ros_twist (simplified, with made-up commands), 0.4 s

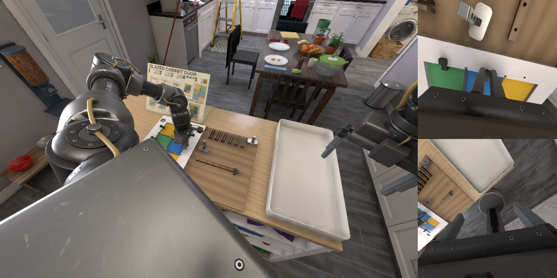R 456 -25 1305, 0 0 -100, 0 -100 0, 110. L 361 531 937, 0 0 -100, -88 -47 0, 13. Base. Head 48 50. Camera 102 58 1617, 43 48 -77, 74 -67 0

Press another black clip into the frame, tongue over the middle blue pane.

right_twist: {linear: {x: 0.000, y: 0.000, z: 0.000}, angular: {x: 0.00, y: 0.00, z: 0.00}}
right_gripper: {position: 0.110}
left_twist: {linear: {x: 0.001, y: 0.000, z: -0.022}, angular: {x: 0.00, y: 0.00, z: 0.00}}
left_gripper: {position: 0.000}
cmd_vel: {linear: {x: 0.000, y: 0.000}, angular: {z: 0.000}}
head: {pan: 0.00, tilt: 0.00}
